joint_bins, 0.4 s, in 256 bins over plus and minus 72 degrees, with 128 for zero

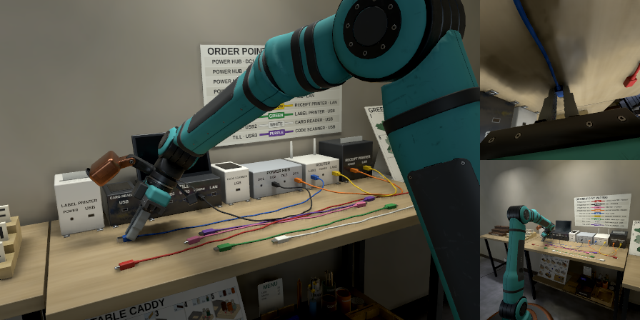R joints -21 17 98 39 60 -92, 740 393 17, -4 57 -82, -100 -7 0, 14. Camera -97 413 330, 93 -32 -19, -34 -94 -5

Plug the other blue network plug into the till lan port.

128 127 127 127 128 132 0
